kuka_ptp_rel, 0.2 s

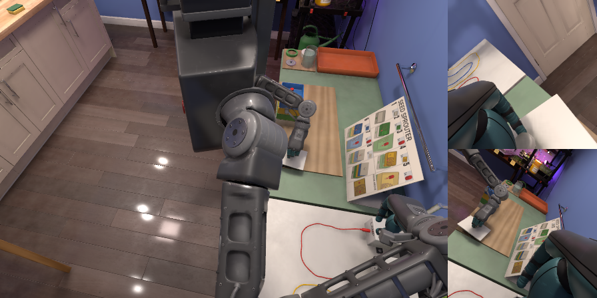R joints -43 59 58 129 106 -85 -45, 320 -399 1196, 0 0 -100, 48 88 0, 6, tips 15 32 125, 16 62 126, 6 43 74, -10 40 66. L joints 16 28 -50 91 67 -74 -85, 331 66 825, 1 -1 -100, 51 86 0, 11, tips 15 -28 124, 15 -64 125, 6 -44 68, -10 -40 60. Torso joints 671. Base. Camera -62 -536 1775, 8 58 -81, 99 -16 -2

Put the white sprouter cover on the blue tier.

R: PTP_REL {A1 0.04, A2 0.04, A3 0.11, A4 -0.01, A5 0.08, A6 -0.10, A7 0.06}
R: GRIP(6.3)
L: PTP_REL {A1 0.27, A2 2.10, A3 2.09, A4 7.73, A5 0.61, A6 -4.26, A7 5.19}
L: GRIP(0.0)
L: SET_middle({middle_x 0.0, middle_y 0.0, middle_z -1.2})
L: SET_ring({ring_x 0.0, ring_y 0.0, ring_z -1.2})
